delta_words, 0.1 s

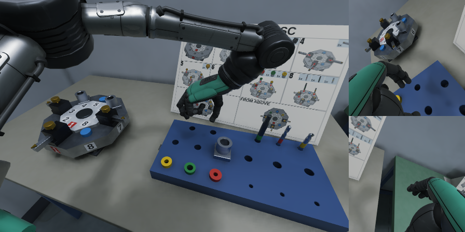R 473 82 87, -1 100 0, 67 0 74, 96, tips 15 -12 123, 21 106 124, 4 106 125, -13 107 122, -28 104 102. L 60 267 316, -1 100 1, 94 1 -34, 54, tips 15 -13 124, 24 -81 126, 6 -82 125, -10 -40 66, -21 -39 59. Base. Head 17 32. Camera 389, -3 64 77, 100 4 0

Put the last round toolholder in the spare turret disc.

R right 0 tipaway 0 L right 53 down 11 near 29 ccw 2 open 1t500500500i500500500r500500499l500500500 B500500500
